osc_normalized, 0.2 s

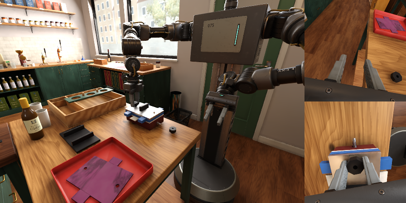R 562 -258 88, 0 0 -100, -98 -18 0, 32. L 512 137 110, 84 3 -54, 3 -100 0, 38. Camera 1011 280 382, -68 -62 -38, -67 74 -2

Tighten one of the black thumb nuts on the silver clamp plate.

[0.000, 0.000, 0.000, 0.000, 0.000, 0.000, 0.23, 0.000, 0.000, 0.000, 0.000, 0.000, 0.000, 0.30]
